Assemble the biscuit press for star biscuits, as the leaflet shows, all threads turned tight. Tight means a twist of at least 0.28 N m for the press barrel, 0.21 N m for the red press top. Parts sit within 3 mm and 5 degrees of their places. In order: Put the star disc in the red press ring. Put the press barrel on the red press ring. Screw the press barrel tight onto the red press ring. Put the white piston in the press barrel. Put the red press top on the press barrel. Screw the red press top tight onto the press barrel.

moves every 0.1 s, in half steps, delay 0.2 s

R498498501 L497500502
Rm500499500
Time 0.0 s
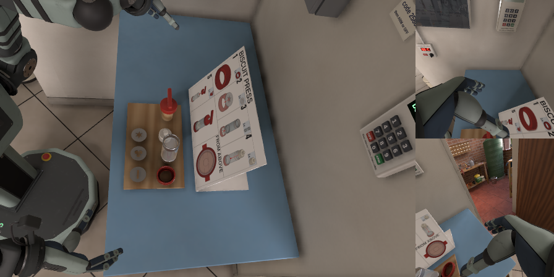C562 R476655267552552568563529428081t513490603i518589604m503590605r489590602e374631225 L500629398573568509539470413081t513510603i518411604m503411605r489410602e412603373

Ri498500500m500484499r500491501
Ri496500500m500463488r500464495 L499498503
Ri496500500m501452468r502446473
Ri497500500m502463463r502456456
Rm502483472r502479460
hold
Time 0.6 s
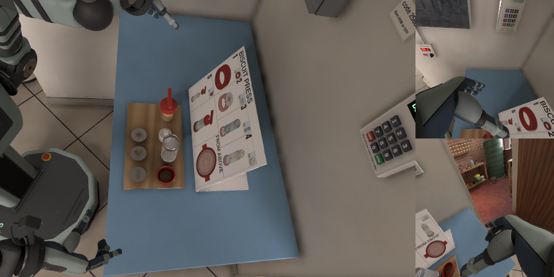C562 R476655267552552568563529428069t513490603i514589604m504554594r489555597e374631225 L500629398573568509539470413081t513510603i518411604m503411605r489410602e412603373

Rm500499494
Rm500500496r500500497
R497496504 L498496501
R497486504e503486501 L498486501e502488499
R499470503e503472501 L497472502e503470501
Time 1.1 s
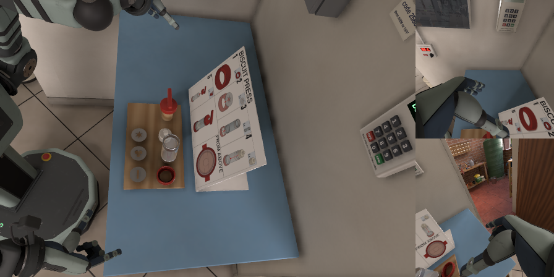C562 R476655267552552568563529428061t513489603i513589604m505536564r491534557e374631225 L500629398573568509539470413081t513510603i518411604m503411605r489410602e412603373

R498458501e503460501 L497460504e503462501
R497450502e501456502 L497452504e506462494
R497448504e502454503 L498448501e507462492
R499454503e503458501 L498456501e505460497
R498456501e503458501 L497458504e503460498
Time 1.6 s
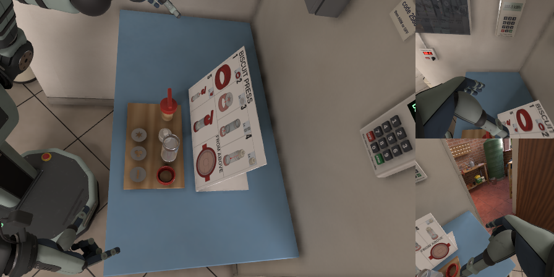C562 R476645268552552568563529428061t513489603i513589604m505537563r491534556e374623225 L500619398573568509539470413081t513510603i518411604m503411605r489410602e412596372

R498456501e501460502 L497458504e503462498
R497460502e502462499 L497460504e503462501
R497460502e502460499 L498460501e503460498
R498458501e503458501 L498458501e503460498
R499458503e503458501 L498458501e503460498
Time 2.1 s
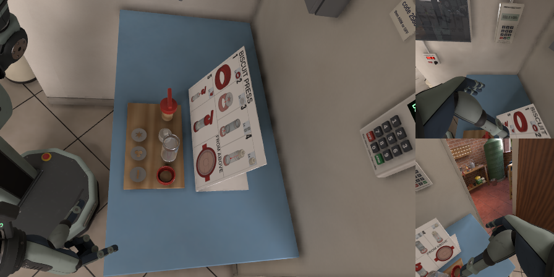C562 R476633268552552568563529428061t513489603i513589604m505537563r491534556e374611225 L500607398573568509539470413081t513510603i518411604m503411605r489410602e413585372

R499460503e503460501 L497460504e503460501
R497458504e503460501 L497460504e503460501
R497464502e503462498 L497466504e502460503
R497476502e503470496 L497478504e499462507
L497490502
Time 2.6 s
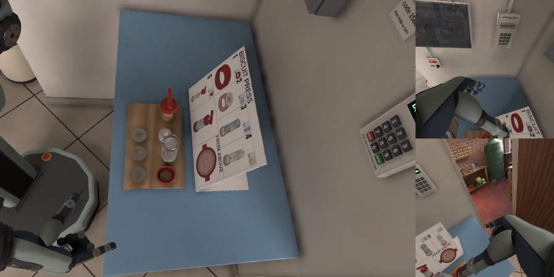C562 R476623268552552568563529428061t513489603i513589604m505537563r491534556e374600225 L500597398573568509539470413081t513510603i518411604m503411605r489410602e412573372

L498496501
hold
hold
R499496503
R498498505499498498500t500502500i500499500 L497500504500502500500t500499501i500502501m500502500r500502500
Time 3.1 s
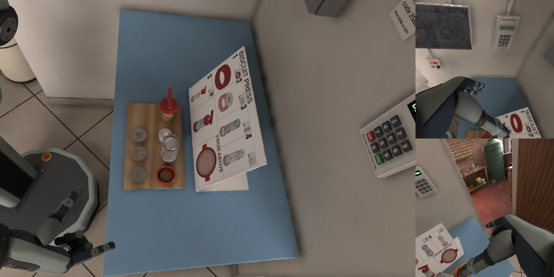C562 R476620267552552568563530428061t513489603i513589604m505537563r491534556e374596225 L500594398573568509539470413081t513510603i518411604m503411605r489410602e412568372

R495508516493494495500t500505501i500496501 L504508503500508504500t500496501i500505501m500505500r500505500
R494520531486488492500t500508501i500492501 L512518500503518510500r500505500
R492532548478480489500t500508498i500491498 L521528497507528517500t500495501i500504500m500505500r500505500
R492542559472472486500t500507496i500493496 L528534496507536521500t500490502i500503501m500501500
R490550569470468483500t500505496i499496497 L530538497507540526500t500498500i500501500m500501500r500501500
